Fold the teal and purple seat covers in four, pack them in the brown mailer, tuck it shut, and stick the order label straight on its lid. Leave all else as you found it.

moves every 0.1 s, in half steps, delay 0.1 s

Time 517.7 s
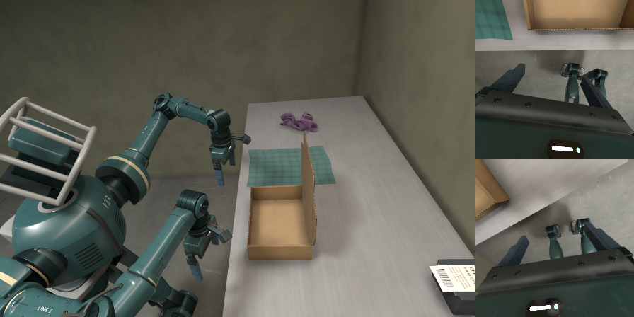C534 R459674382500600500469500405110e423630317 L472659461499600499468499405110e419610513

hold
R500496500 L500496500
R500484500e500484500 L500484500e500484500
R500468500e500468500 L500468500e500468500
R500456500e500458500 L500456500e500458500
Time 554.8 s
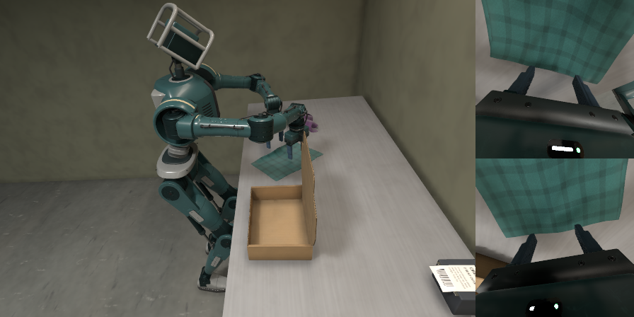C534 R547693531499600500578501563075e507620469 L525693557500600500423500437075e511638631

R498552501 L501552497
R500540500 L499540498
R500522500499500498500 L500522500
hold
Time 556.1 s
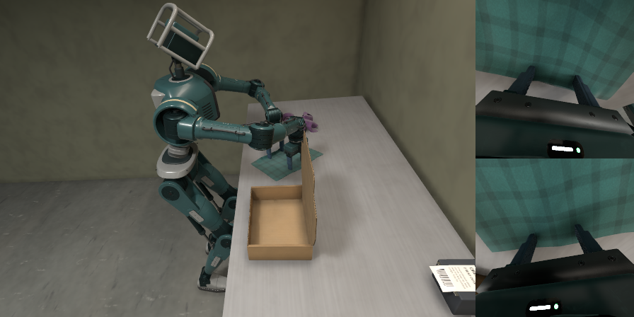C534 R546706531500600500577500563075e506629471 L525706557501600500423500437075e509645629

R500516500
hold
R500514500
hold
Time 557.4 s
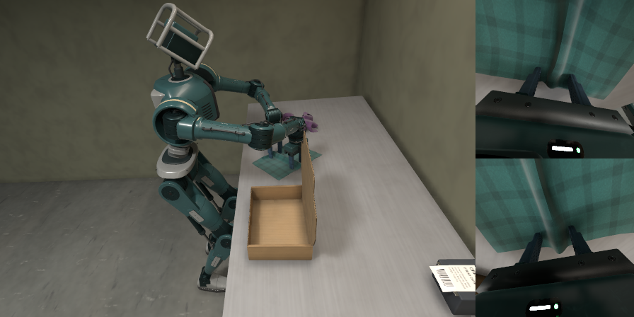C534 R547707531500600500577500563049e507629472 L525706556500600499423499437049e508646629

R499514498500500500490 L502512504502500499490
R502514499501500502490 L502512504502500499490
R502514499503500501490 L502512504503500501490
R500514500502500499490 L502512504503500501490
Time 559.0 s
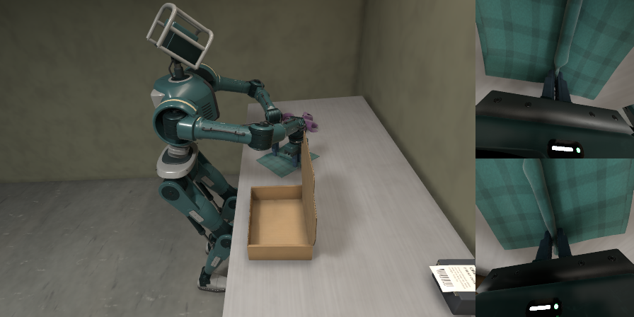C534 R547707531500600500577500563012e506629472 L525706556501600500423500436004e508646629

hold
hold
R499490498 L499490503
R499464498 L499464503
R500432500 L503434501
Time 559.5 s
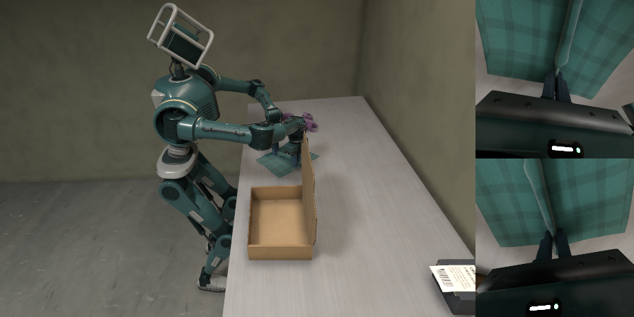C534 R547705531500600500577500564011e506629471 L525704557500600500423500436004e509645629

R498414501500498500500e502450490 L500418500501498502500
R498410501e500446489 L502410499
R498410501500500500500e498452490 L502410499e507472497
R493408499500504500500e496452486 L499410498501506502500e514458496
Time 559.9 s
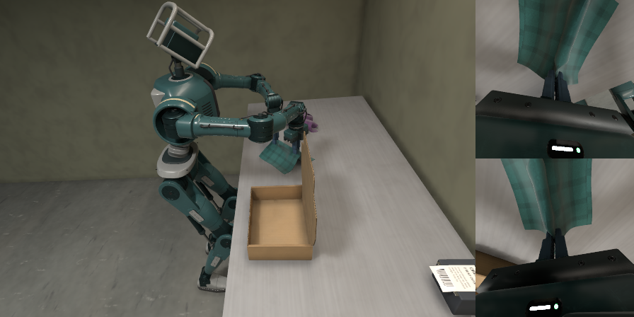C534 R546686531500600500577500564004e507619469 L526686557500600500423500436004e511638630

R485412496501510502500e493454485 L496416500501510502500e515448495
R474416492501518502500 L494416501500518500500e512444497
R465420490500524500500 L491420500500524500500e508436503
R459432488500528500500 L487432501501528502500e505440502
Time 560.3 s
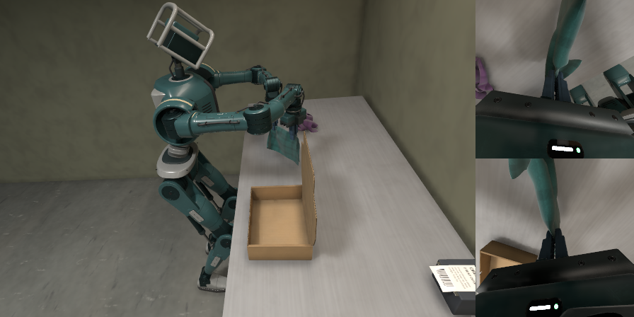C534 R542667530500600500583500556004e505609465 L524667557500600500417500444004e513628629

R458442486500530500500 L487444501501530502500e503450501
R457452487499532503500e491480484 L489452500500532500500e499456503
R456458489501532502500e485474476 L489458500500532500500e498462501
R456468489501530502500e482472475 L488466499501532502500e498466501
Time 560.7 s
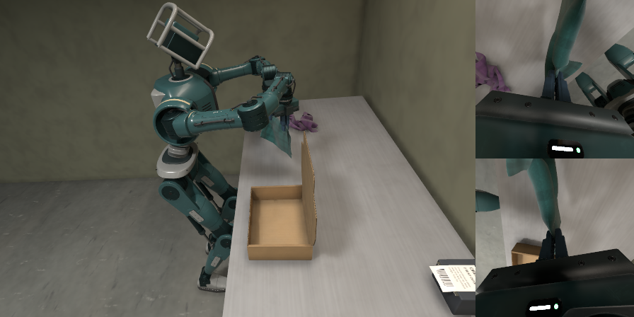C534 R533655527500600500594500535004e502602459 L522655557500600500407500465004e514616630

R456472489500530500500 L488470497501532502500e498464496
R456478491500530500500 L489478496500530500500e498474496
R456482491501530502500 L489482496500530500500
R455486494499530503500 L489484496500530500500
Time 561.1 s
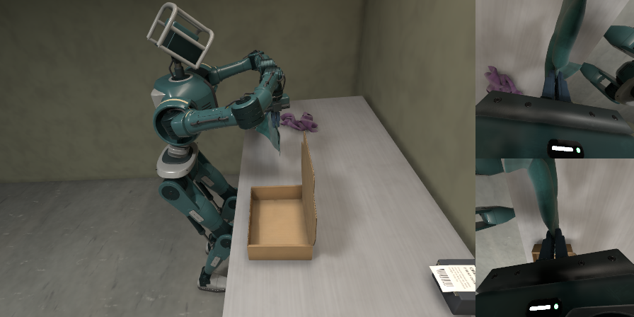C534 R521648524501600500600499510004e497596452 L519648556499600501400499491004e514608629

R460486494499528503500 L490486498500526500500
R467490495500522500500 L493490499500522500500
R478494495500514500500 L495494498500516500500
R488496497501508502500
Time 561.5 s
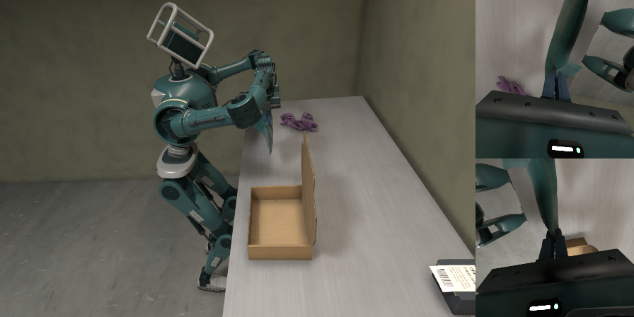C534 R515646523501600500600499494004e495594450 L517646556499600500400499506004e514608629

L500500500500502500500
L500500500
hold
hold
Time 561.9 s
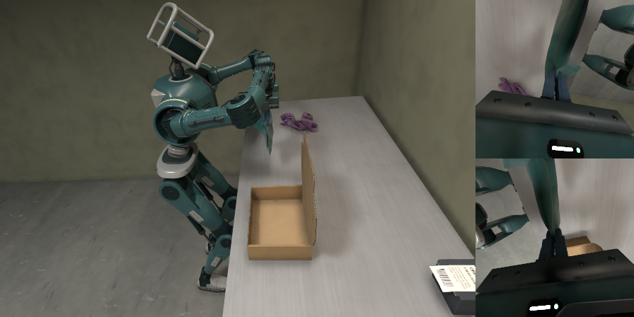C534 R514646523500600500600500492004e495594450 L517646556499600500400499508004e514608628

hold
hold
hold
hold
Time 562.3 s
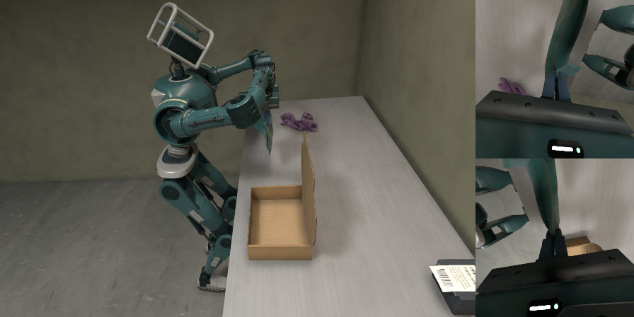C534 R514646523500600500600500492004e495594450 L517646556499600500400499508004e514608628

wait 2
B500498500
B499495500
B498491500
L499500498500502500500 B498488500
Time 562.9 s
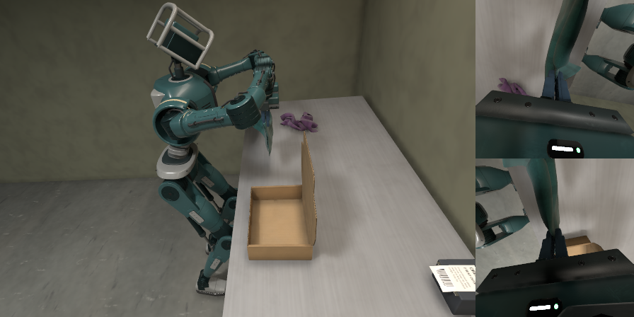C534 R513646522500600500600500492004e494594449 L517646554499600500400499508004e514608627

B497484500
B497481500
B496479499
B496477499
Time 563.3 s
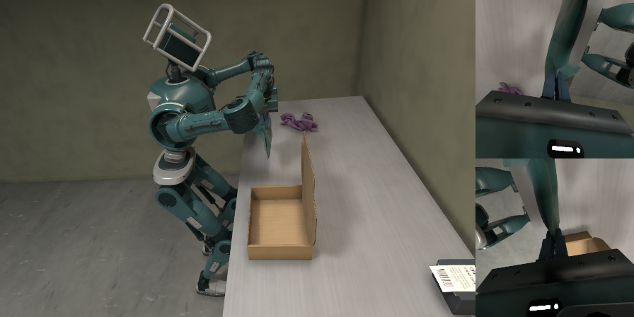C534 R512646514500600500600500492004e493594442 L515646547499600500400499509004e512608621

B495474500
B495471500
B494468499
B494467499
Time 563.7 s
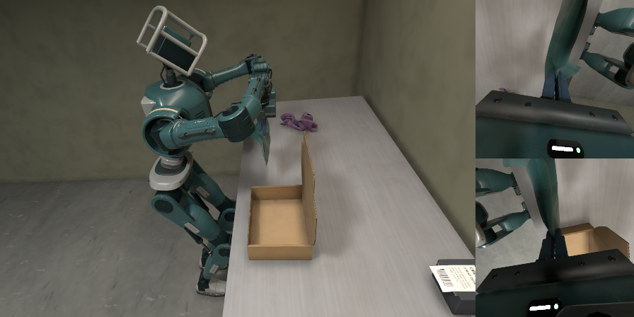C534 R508646501500600500600500492004e488594427 L511646533499600500400499509004e508608606

B493466500
B493464500
R500500500 B493462499
B493462499
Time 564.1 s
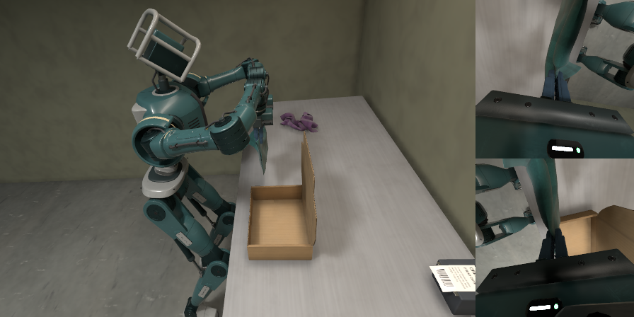C534 R504646487500600500600500492004e485594416 L507646520499600500400499509004e505608595

B493462500
B493462500
B493461499
B493462499
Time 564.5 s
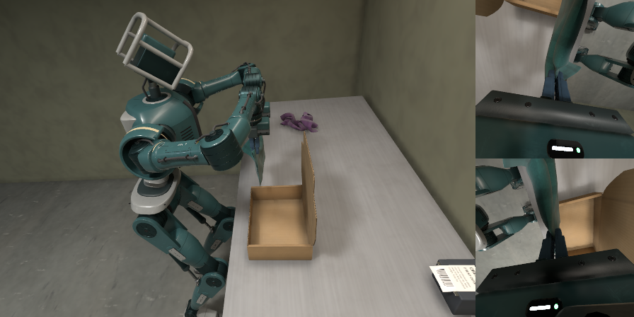C534 R499646470500600500600500491004e480594399 L503646503499600500400499509004e500608578

B493463499
B493463500
B494465500
B494466499
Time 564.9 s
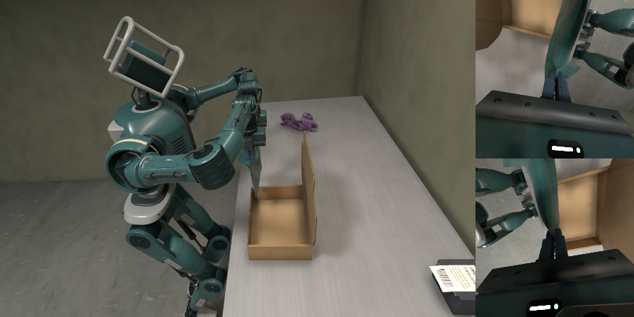C534 R495646454500600500600500491004e475594383 L498646487499600500400499509004e496608561

B494468499
B494470500
B495473500
L501500502 B496475499
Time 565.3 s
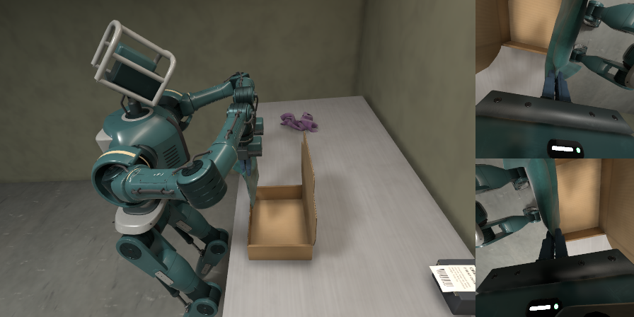C534 R491646440500600500600500491004e471594369 L494646473499600500400499510004e492608547

B496477499
B496480500
B497483500
B498486500
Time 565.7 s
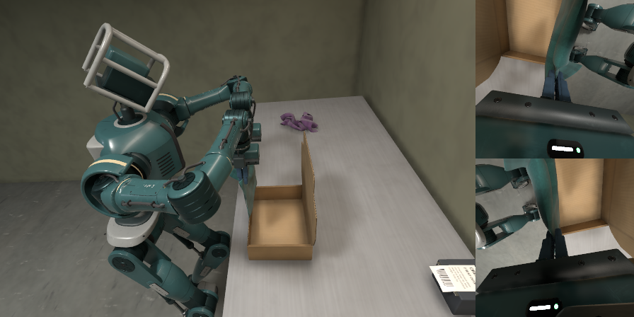C534 R488646431500600500600500491004e468594359 L492646463499600500400499510004e490608537

B498489500
B498493500
B499496500
hold
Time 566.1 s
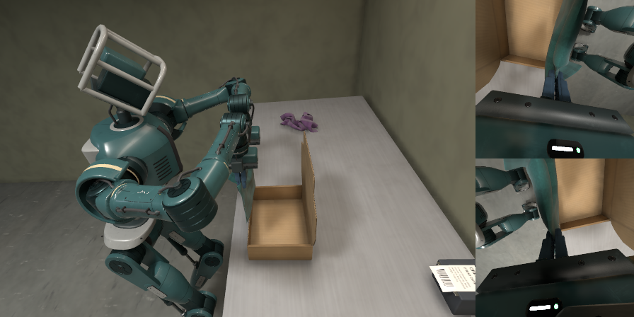C534 R487646427500600500600500491004e467594354 L490646459499600500400499510004e488608532

hold
hold
hold
hold
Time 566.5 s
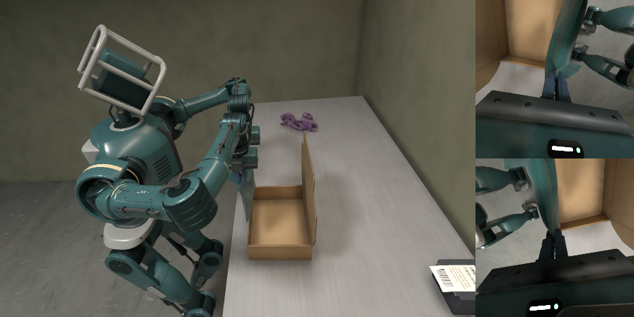C534 R487646427500600500600500491004e467594354 L491646459499600500400499510004e488608532

hold
hold
hold
hold
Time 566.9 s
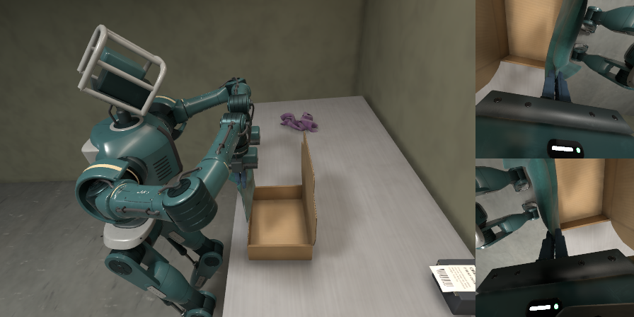C534 R487646427500600500600500491004e467594354 L491646459499600500400499510004e488608532

hold
hold
hold
hold
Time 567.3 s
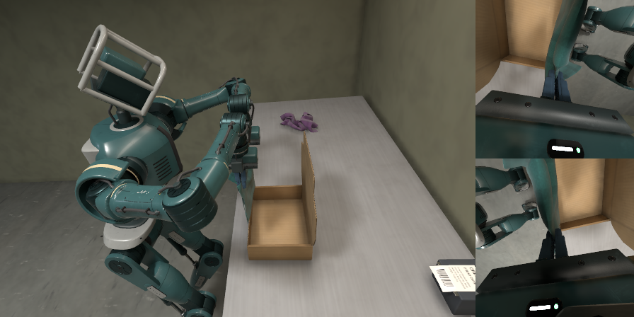C534 R487646427500600500600500491004e467594354 L491646459499600500400499510004e488608532

hold
R519504498499500492500 L519504498499500492500
R540510497499500483500 L540510497499500483500
R556514497499500478500 L556514497499500478500
R566516496497500475500 L564516495497500475500
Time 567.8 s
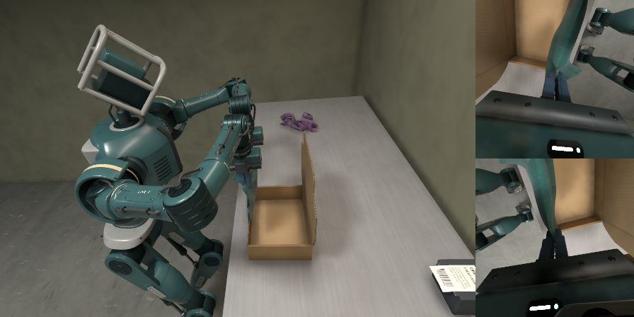C534 R493647426508600500599492491004e467594354 L496647459507600500401507509004e488608532

R571516496497500473500 L566516496498500470500
R570516495496498471500 L566516496498498470500
R568516495498498470500e503504503 L566516496498500470500
R568514495498500470500e504504505 L567516494498500470500
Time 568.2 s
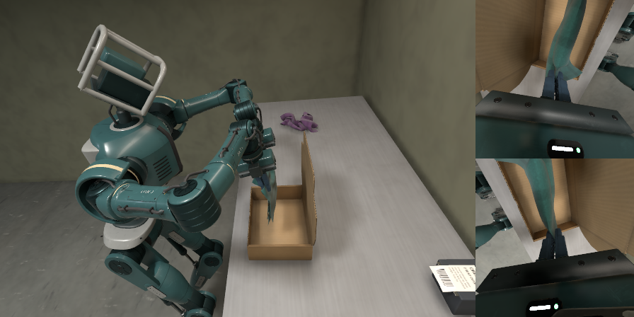C534 R508651425528596498596472493004e469596355 L511651458528596498404528508004e488609532

R566516494498500472500e505506506 L564516495498500470500
R562520496498500472500 L559518495497500473500
R553522496497500473500 L551522497497500473500
R543526498497500475500 L542528496497500475500
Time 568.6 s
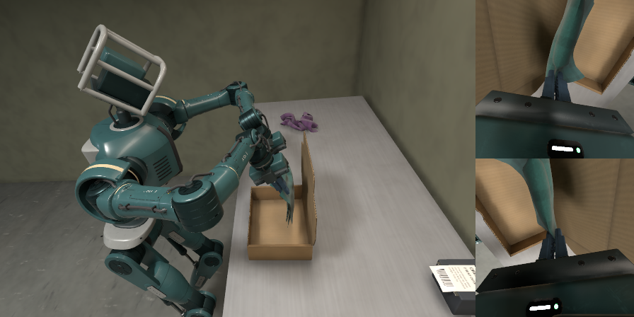C534 R522655425547588496588453493004e470597356 L525655457547588496412547507004e488612532

R534534498498500477500 L534532498498500477500
R527536497499500478500 L525534497499500478500
R523536496497500479500 L521536497497500479500
R519536498498500481500e505514502 L519536498497500479500e500518500
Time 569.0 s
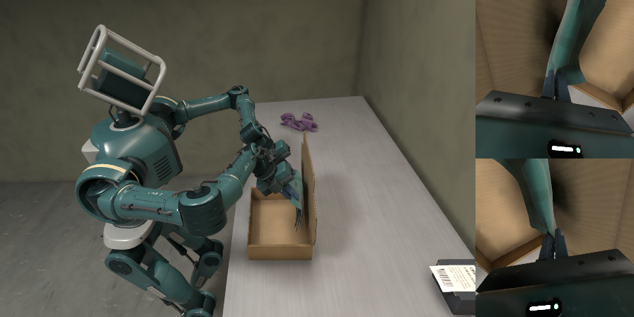C534 R529662424561579495579439494004e472602357 L532662456561579496421561506004e488616533

R517534499499500483500e506520504 L518534501498500481500
R515526500500500485500 L514526498500502485500
R507516501 L508516499
hold
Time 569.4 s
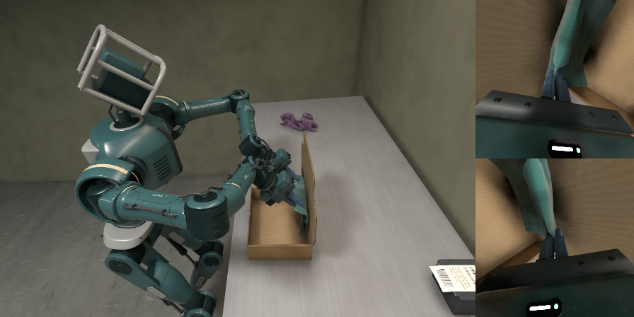C534 R533669424570571495571429494004e473607358 L535669456570571495429571506004e488621533

hold
R499500498
hold
hold
hold
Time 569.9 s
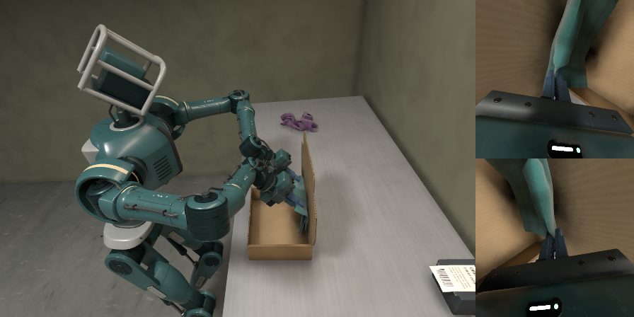C534 R533669424570571495571430494004e473607358 L535669456570571495429570506004e488621533

hold
hold
L500500500499498498500
hold
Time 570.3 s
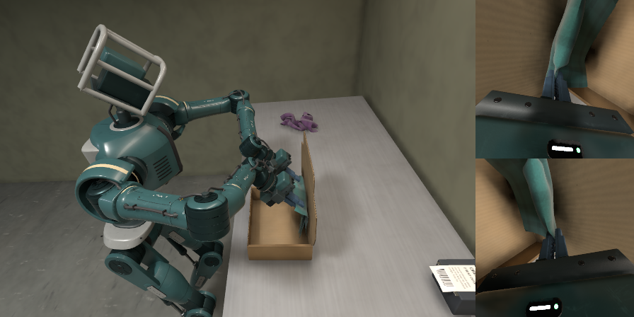C534 R533669424570571495571430494004e473607358 L535669456570571495429571506004e488621533

hold
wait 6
R502508499499500492500 L501508502499500492500
R504516498497498484500 L502516499500500485500
R502520499497498479500 L502520499498500481500
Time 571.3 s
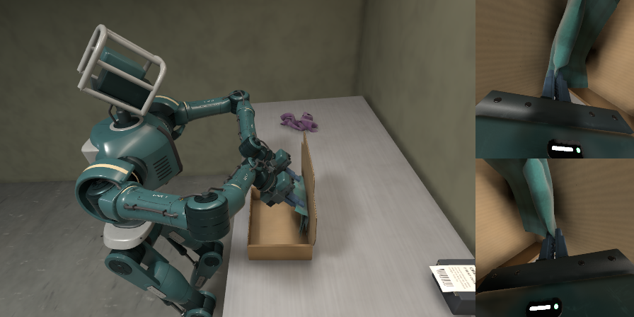C534 R533670424572569494569428494004e473608358 L536670456572569495431572505004e488622533

R502520499499500478500 L499520498497500479500
R500522500499500478500 L498522501499500478500
R498524501498500481500 L497524499500502480500
R487532501499500487500 L487530500499500487500
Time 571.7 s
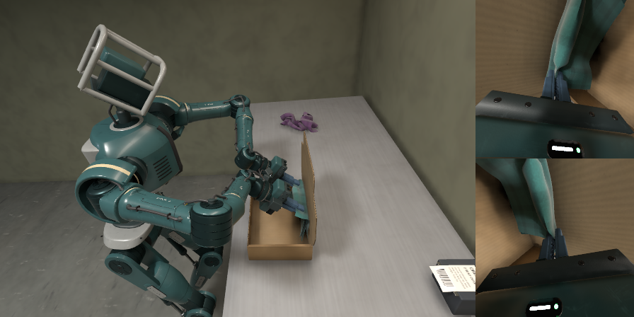C534 R534674424582557494557418496004e474614359 L536674456582557494443582504004e488627532

R475536503e503522507 L477534502
R469526503501500506500 L470526502500500504500
R470512502500500515500 L470514502501500513500e500496504
R470506502501500517500 L469508503501500517500
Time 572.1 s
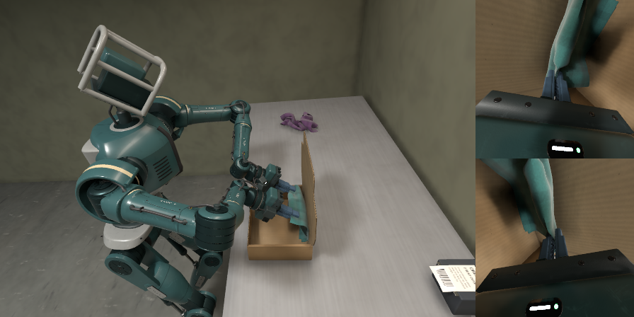C534 R529681424584554494554416496004e475618360 L531681456584554494446584504004e487632532

R469508503501500517500 L470508502502500519500
R470508502502500519500 L470508502502500519500
R472508502502500519500 L473508503502500519500
R474510501501500517500 L475508503501500517500
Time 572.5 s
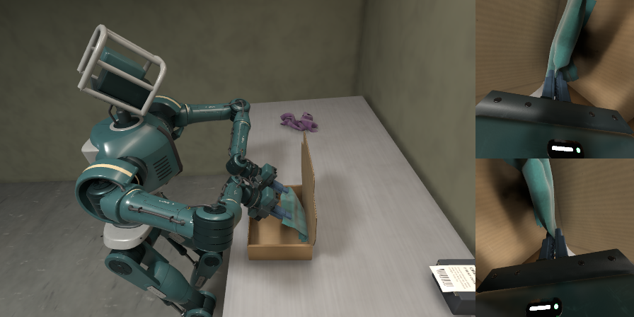C534 R522682425575566495566425495004e474616358 L524683457575566495434575505004e487630533

R478510501501500517500 L477510502501500517500
R481510502501500517500 L480512500501500517500
R483510501501500517500 L483510501501500517500
R489506500500500511500 L489506500500500511500
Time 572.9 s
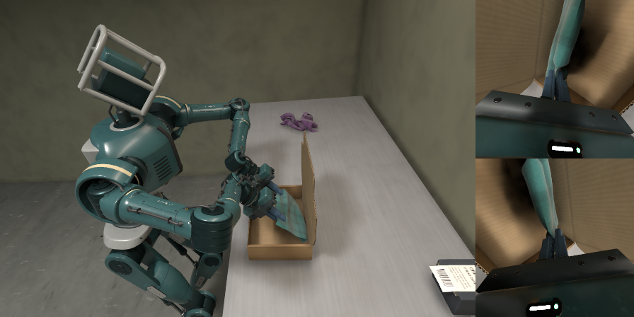C534 R517685425566575495575434495004e473616358 L519685457566575495425566505004e487630534

hold
hold
hold
hold
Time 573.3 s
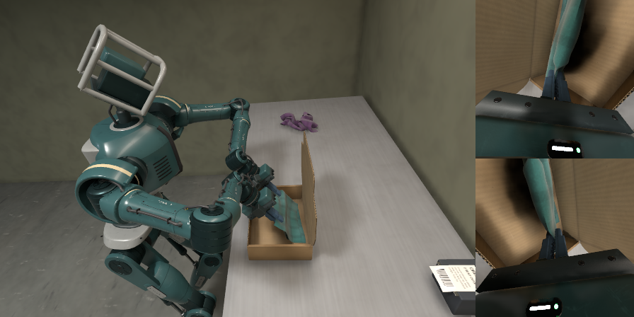C534 R516685425563577495577437495004e473616357 L518685457563577495423563505004e487630534

R492508501501500506500 L494508501501500508500
R486514502502500514500 L486514502502500514500
R481518502502500519500 L483518501501500517500
R481520502502500519500e501498502 L481520502502500519500e499504503
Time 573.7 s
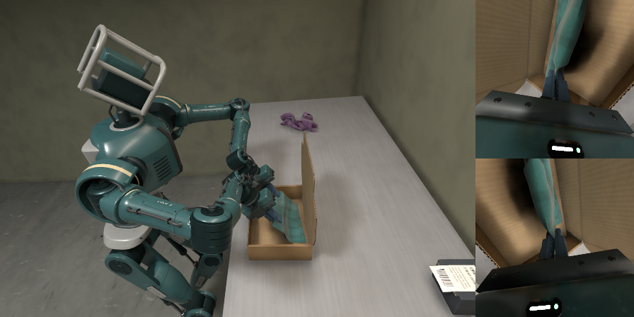C534 R514687425559580496580441494004e473616357 L517687457559581496420559506004e487631533

R481520502502500519500 L481522502502500519500e501498502
R479520503502500519500 L481522502502500519500
R479522503501502517500 L481522502501500517500
R481524502501500517500 L478522501501500517500
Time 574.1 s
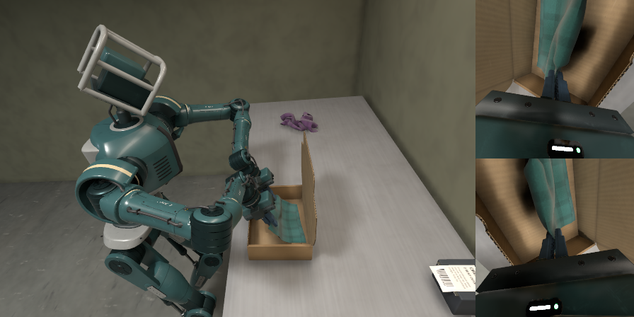C534 R510691426547588497588453494004e473616357 L513691458547588497412547506004e487631533

R479524503503500516500 L479524503501500517500
R478526501503500516500 L481526502501500517500
R480526500501500517500 L481526502501500517500
R481526502500500515500 L478526501501500517500
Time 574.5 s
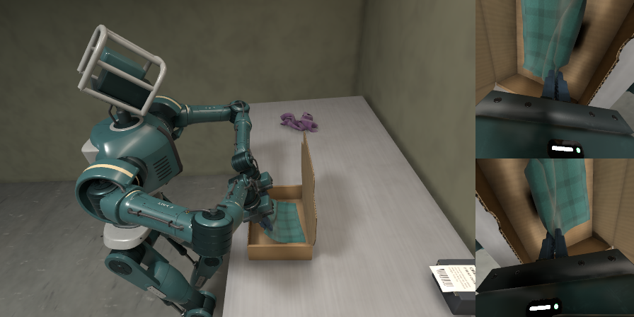C534 R505697426536593498593464493004e473619357 L508696458536593497407536507004e486633533

R481524502502500514500 L481524502502500514500
R483520501501500513500 L483522501501500513500
R491512500
R498504501499500503500 L498504501
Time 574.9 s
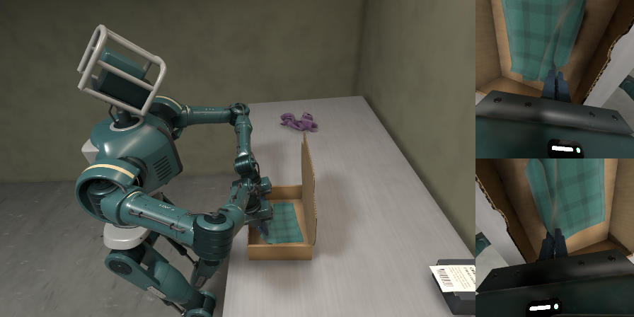C534 R502702426525597499596475492004e474622358 L504702458525597498404525507004e486636533

R500500500 L500500500501500502500
hold
hold
R500500500500500500528 L501500502500500500528
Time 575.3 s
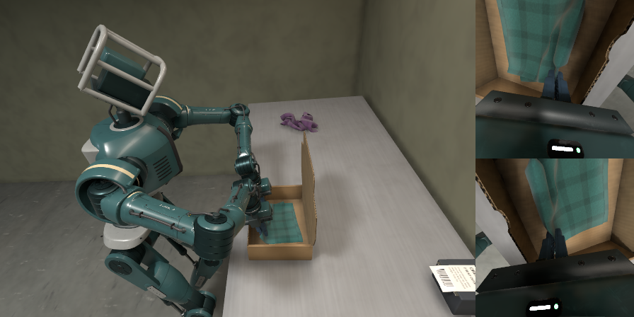C534 R501702426524597498597476493004e474622358 L504702458524597498403524507004e486636533

hold
L500500500
hold
hold
